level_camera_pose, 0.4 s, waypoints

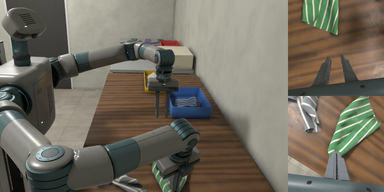R 115 610 728, 1 94 34, 87 -17 45, 2. L 93 534 1113, 0 100 -1, -100 0 2, 30. Base. Camera 676, 1 37 93, 100 -2 0
R529653432501594534587483545002 L523634528500600499400500502030 B500500500

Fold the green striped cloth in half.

R529652432501594534587483545000 L523633529500600499400500502030
